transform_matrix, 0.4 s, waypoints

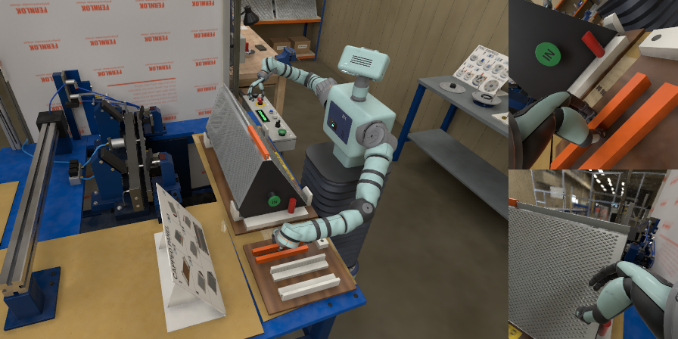R 319 -421 1155, 0 57 -82, 100 0 0, 40, tips 12 13 104, 17 65 105, 4 66 105. L 488 364 927, 0 0 -100, 1 100 0, 11, tips 13 -28 104, 17 -51 105, 4 -52 105. Base. Camera 903 1128 1984, -28 -73 -62, -95 32 5
right matrix: 0.003 1.000 0.002 0.319 0.820 -0.003 0.572 -0.421 0.572 0.000 -0.820 1.155; gripper: 0.040; thumb: 0.012 0.013 0.104; index: 0.017 0.065 0.105; middle: 0.004 0.066 0.105
left matrix: -1.000 0.006 -0.003 0.488 0.006 1.000 0.000 0.364 0.003 0.000 -1.000 0.927; gripper: 0.011; thumb: 0.013 -0.028 0.104; index: 0.017 -0.051 0.105; middle: 0.004 -0.052 0.105
base: 0.000 0.000 0.000

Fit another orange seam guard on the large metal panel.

right thumb: 0.013 0.013 0.104; index: 0.017 0.066 0.105; middle: 0.004 0.065 0.105
left matrix: -1.000 -0.003 -0.003 0.488 -0.003 1.000 0.001 0.364 0.003 0.001 -1.000 0.961; gripper: 0.000; thumb: 0.014 -0.042 0.100; index: 0.017 -0.042 0.102; middle: 0.004 -0.048 0.103
